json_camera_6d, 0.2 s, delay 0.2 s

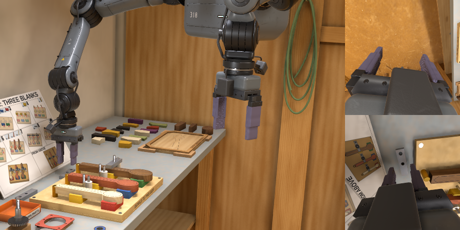R -367 158 1729, -4 98 21, 97 9 -23, 38. L 138 30 1106, -4 98 21, -59 -20 78, 94. Base. Camera 1456, 4 -98 -22
{"right": {"position": [-0.367, 0.158, 1.729], "rotation": [0.244, -0.197, 0.950, 0.969, 0.092, -0.230], "gripper": 0.038}, "left": {"position": [0.138, 0.030, 1.106], "rotation": [-0.808, 0.096, -0.582, -0.588, -0.196, 0.785], "gripper": 0.094}, "base": [0.000, 0.000, 0.000]}

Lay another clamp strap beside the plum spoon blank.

{"right": {"position": [-0.367, 0.175, 1.733], "rotation": [0.244, -0.197, 0.950, 0.969, 0.093, -0.230], "gripper": 0.038}, "left": {"position": [0.138, 0.030, 1.106], "rotation": [-0.808, 0.096, -0.582, -0.588, -0.196, 0.784], "gripper": 0.094}, "base": [0.000, 0.000, 0.000]}
